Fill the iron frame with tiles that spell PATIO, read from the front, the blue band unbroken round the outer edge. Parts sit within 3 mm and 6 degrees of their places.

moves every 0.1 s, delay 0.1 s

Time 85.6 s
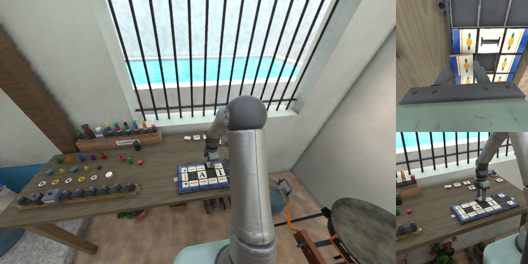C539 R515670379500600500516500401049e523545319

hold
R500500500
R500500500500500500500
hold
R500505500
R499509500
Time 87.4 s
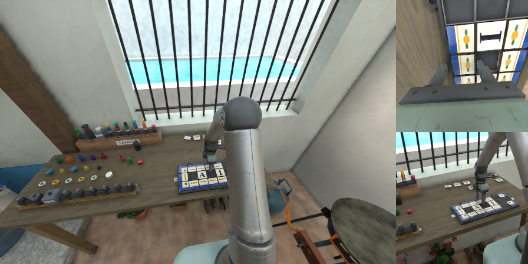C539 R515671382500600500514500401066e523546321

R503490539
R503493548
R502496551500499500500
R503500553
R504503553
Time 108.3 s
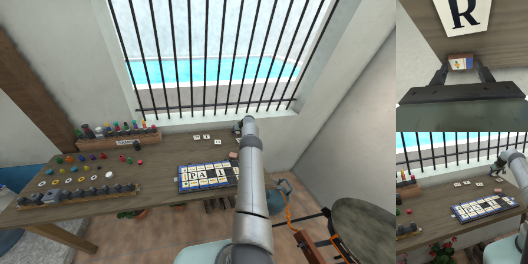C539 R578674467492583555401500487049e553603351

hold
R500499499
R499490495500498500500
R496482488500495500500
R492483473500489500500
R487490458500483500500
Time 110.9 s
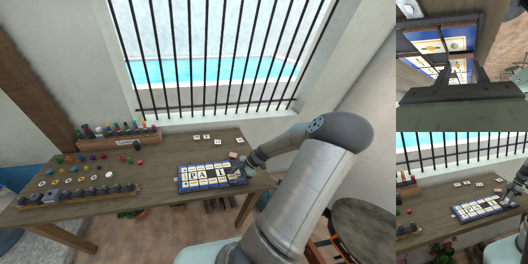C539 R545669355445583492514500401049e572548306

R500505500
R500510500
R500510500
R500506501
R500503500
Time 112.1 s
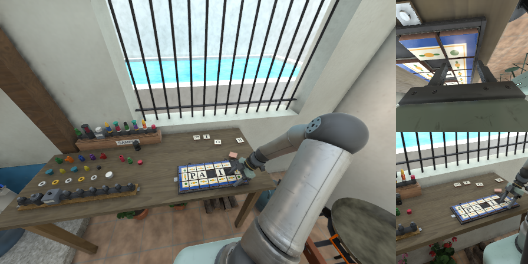C539 R545673355445583492514500401066e574550308

R500485501500499499500
R501486504500497496500
R503491509501493493500
R506495516502487486500
R509498523504482480500
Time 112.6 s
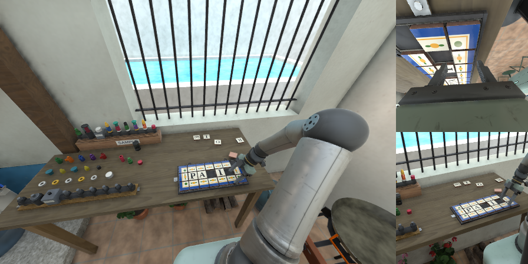C539 R546667358453587489522500402066e566546308

R510499529506479477500
R511500532508478476500
R511501533511478475500
R511501534513478476500
R510500536515478477500
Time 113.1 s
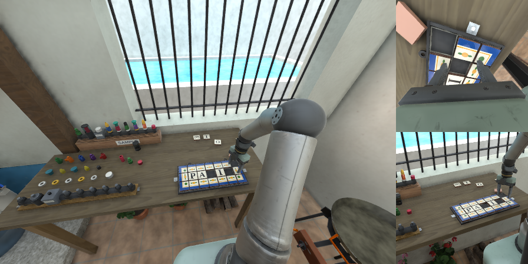C539 R552667374499600494557495418066e548544315

R510501537516479479500e470499507
R509501537518479480500e468500507
R508502535519480482500
R503501527515484488500
R502501517510490493500
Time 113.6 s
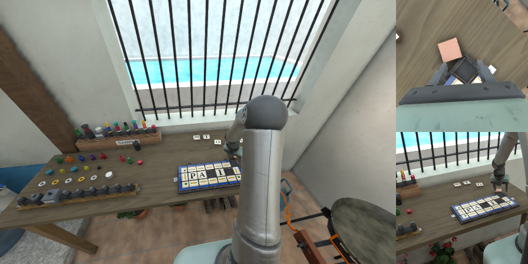C539 R557668394530591530582491443066e530545320

R503501513508493495500
R502502512507493495500
R502503511507493495500
R502504511507494496500
R500504512508494496500e427541511
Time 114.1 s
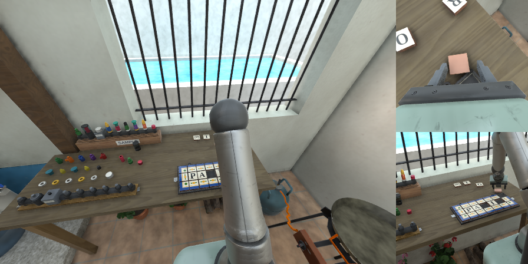C539 R558669401533582547588491454066e505553324

R501502510506495497500e445536508
R501498506503498498500e475518503
Re494505501
R501500500
hold
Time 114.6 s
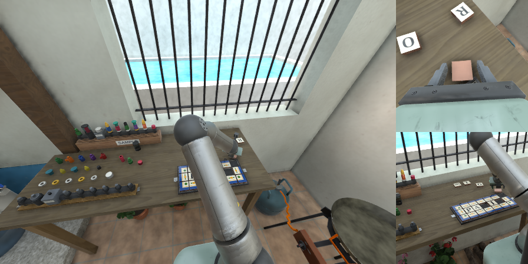C539 R558670404533578554590491458066e491563326

hold
R501507499499501500500
R500512499498501501500
R500510500498501501500
R500504500499500500472
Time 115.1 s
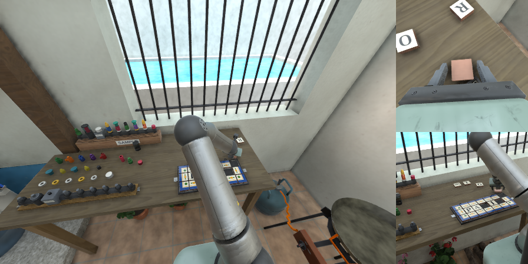C539 R558673404533579552590491457066e492564328

hold
hold
hold
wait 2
R500498500
R500488500
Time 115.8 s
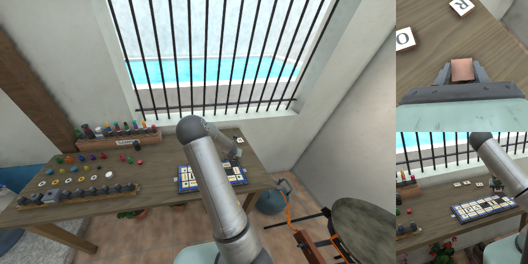C539 R558673404533579552590490458049e492564328

R500480499499501501500
R501486498497502502500
R502495500496502502500
R501498501496502502500
R501497501496503503500
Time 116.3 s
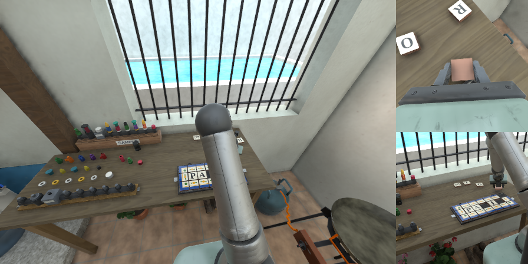C539 R558668404533582547589490455049e518549323

R501498502494505504500
R500500501491505505500
R500501500490505506500
R500502500489507507500e528507505
R501503501486511511500
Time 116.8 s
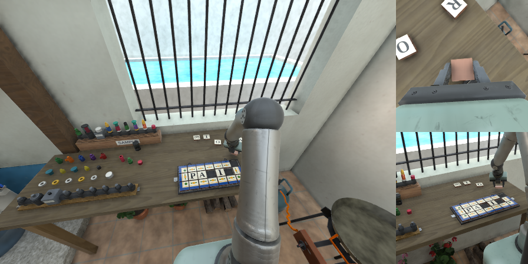C539 R559667404529590532585490448049e541549324

R501503502482513515500
R502502502481514518500
R500502502481515519500
R500502502482516519500
R500502503484516520500
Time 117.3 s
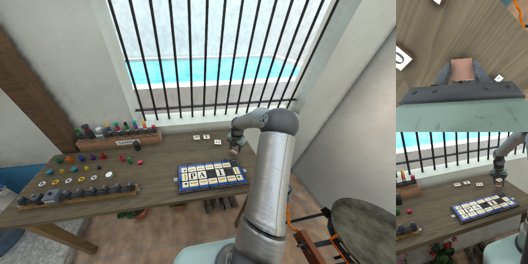C539 R560668405503600495571494430049e559564332

R499501504485515521500
R499501505486515521500
R499502506487516522500
R499501506489517523500
R500501506491516523500
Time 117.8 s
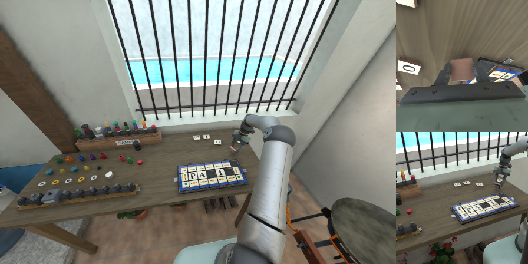C539 R559669408459588475549498413049e572587339

R500501506493514520500
R499502505495510514500
R499503503497506508500
R499502501499503504500
hold
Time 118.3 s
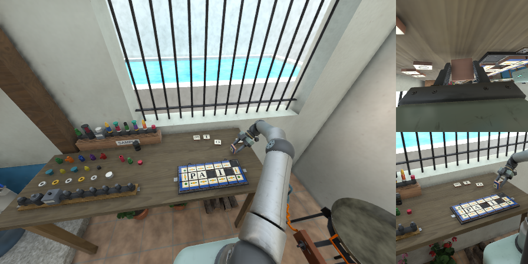C539 R559670410432570478531500405049e578600340

hold
hold
R500505500
R500509500
R500508500
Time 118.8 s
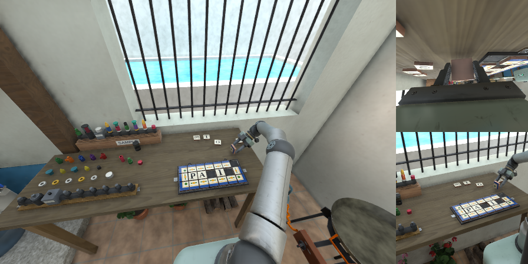C539 R559671410432570478531500405049e578601340

R500505500
hold
R500501500500500500523
hold
hold
hold
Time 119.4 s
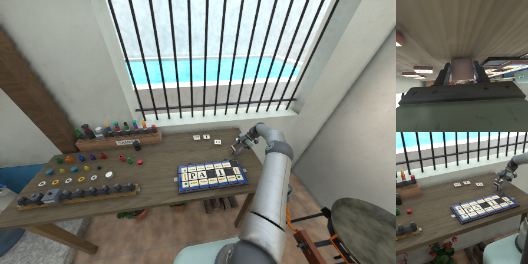C539 R559673410432570478531500405049e578602340

hold
hold
hold
hold
hold
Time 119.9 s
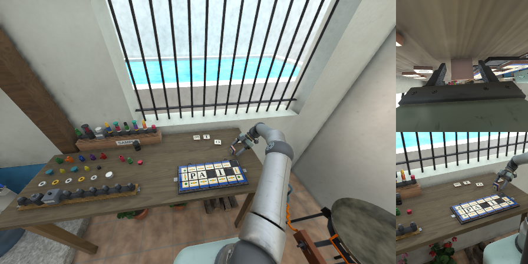C539 R559673410432570478531500405072e578602340

hold
hold
hold
hold
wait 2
R499500500501500496500
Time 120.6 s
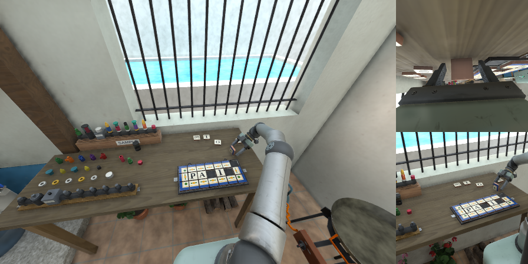C539 R559673410432570478531500405072e578602340

R499500500502500492500
R498500500505500485500e495469495
R499502500507500479500
R498501499508500476500
R498502499508500474500
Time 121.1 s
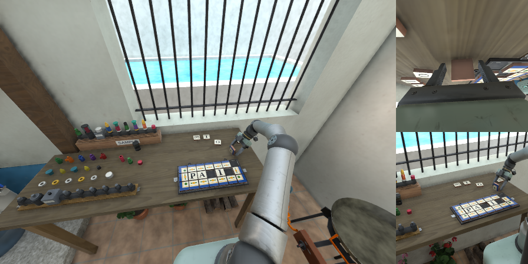C539 R558673410452586485531500405072e573583337

R499502499509500473500
R499501499509499473500
R499500500509500473500
R499500500508500473500
R499500499508500473500
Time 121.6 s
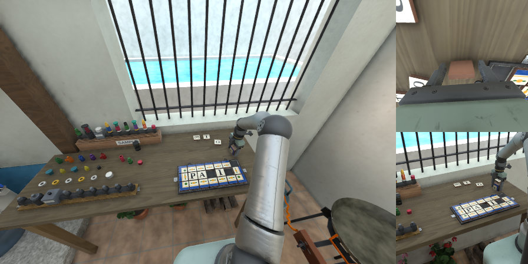C539 R558674410500600500531500405072e550564335

R499499500509500473500
R499498500509500473500e442493500
R498498499508500473500
R498498499508500474500
R498498500508500476500
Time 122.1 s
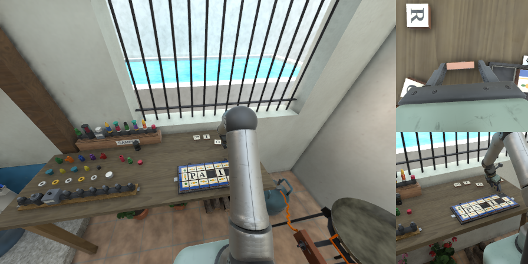C539 R557673409548587515531500405072e518561335

R499499500506500482500
R499500501503500489500
R500500500502500494500
R500500500501500498466
hold
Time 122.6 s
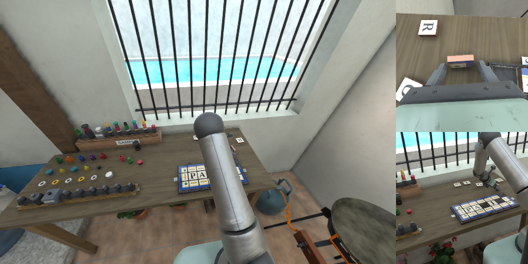C539 R556673409566572522531500405072e504566335

hold
hold
R500500500
R500497500
R500494500
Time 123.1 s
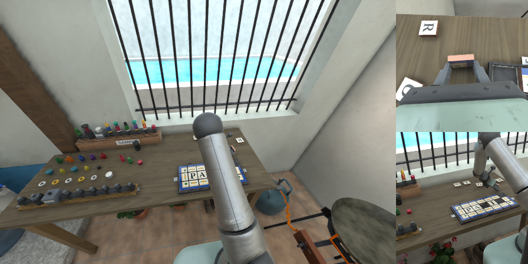C539 R556672409566572522531500405049e504565335

R500494500498501503500
R500496500497500508500
R501498500495500515500
R501500500493500521500
R501501501492500524500
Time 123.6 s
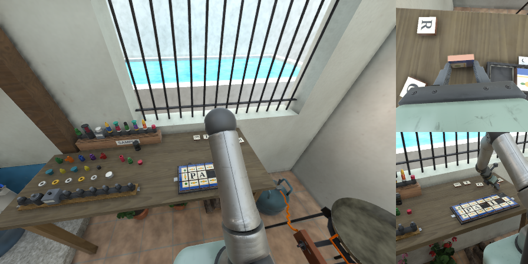C539 R556671409550585516531499405049e519560334

R500501500492500526500
R499501500491500527500
R499501500491500528500
R498501500491500528500
R499499500492500528500e554522502
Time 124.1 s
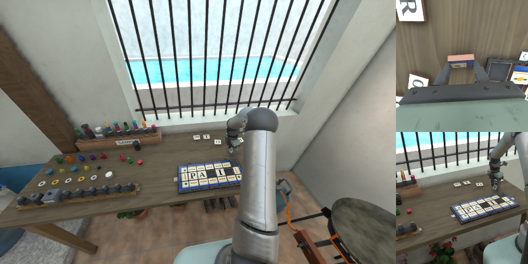C539 R556671409503600500531499405049e549562334

R499500500492500528500
R500500500491500528500
R499499500491500527500
R499499500491500526500
R500499500492500525500
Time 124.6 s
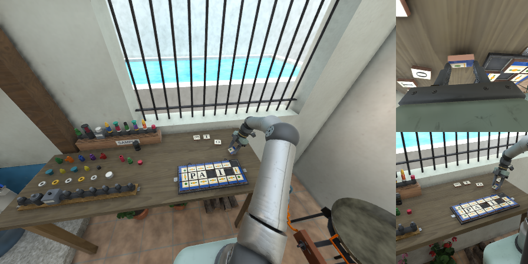C539 R556670409454588485531500405049e571581337

R500500501492500524500
R500500500494500518500
R500502500496500511500
hold
hold
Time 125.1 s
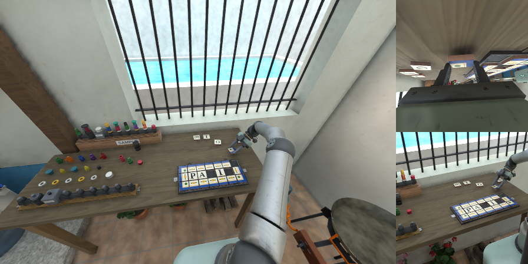C539 R556671409432570478531500405049e577598340

R500500499500500500500
hold
hold
hold
R500504500
R499508500
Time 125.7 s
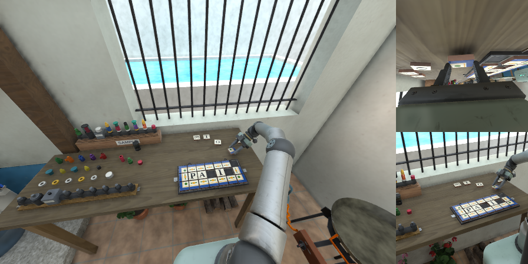C539 R556671409432570478531500405049e577598340

R499508500
R500505500
hold
R500501501500500500517
R500501500
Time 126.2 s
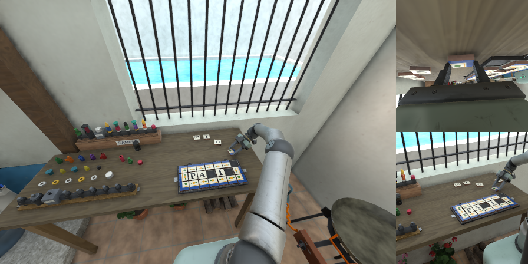C539 R556674409432570478531500405054e577600341

hold
hold
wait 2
R500493500
R500487500
R500489500502500496500
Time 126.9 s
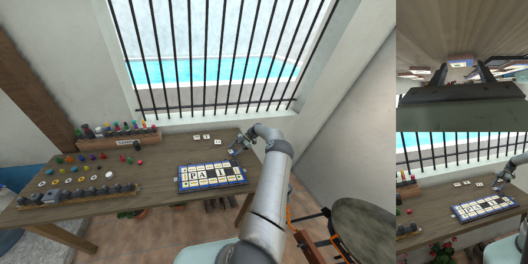C539 R556672409432570478531500405066e577598340

R500496501503500491500
R500500501505500484500
R501503500507500477500e484458492
R502503500509499473500
R503503501510499471500
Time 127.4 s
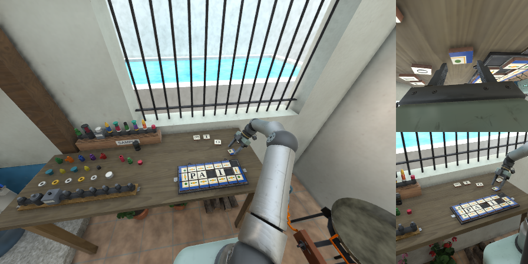C539 R556671409455588485531500405066e570579337

R503503501510500471500
R503502501509500474500
R502503501506499481500
R501503501504499488500
R501501500502500494500
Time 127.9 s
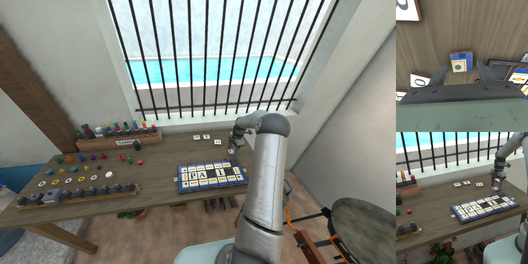C539 R557673410497600499532500405066e553565335

hold
hold
hold
R500503500
R500506501
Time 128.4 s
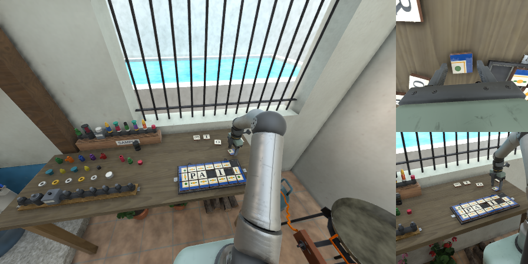C539 R557673410501600500532500405066e552564335

R500505501
R500503500
hold
R500500499500500500472
R500500500
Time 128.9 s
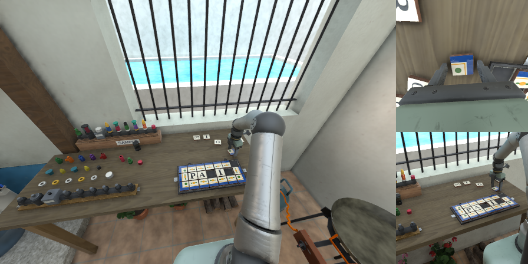C539 R557675410500600500532500405051e552565335

hold
hold
R500498499500499500500
R500490497500496500500
R500482494500491500500
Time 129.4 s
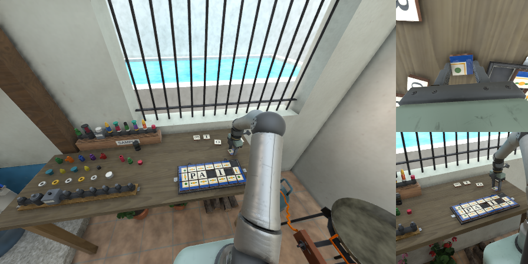C539 R557673409501600500535500406049e552564334

R499483489500483500500
R498489484500475500500e510487486
R499493479500466500500e514487483
R498495473499459500500e515486481
R497497471499456500500
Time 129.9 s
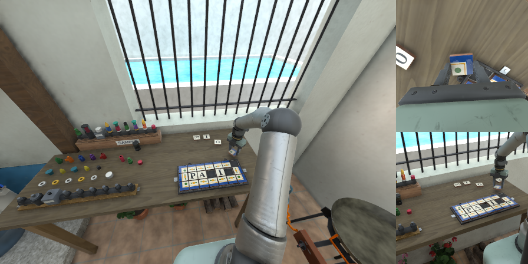C539 R557668401501600500572500431049e556558328

R498499472500455501500
R498502473500457501500
R498503475500461500500
R498506481500471500500
R499507488499482500500
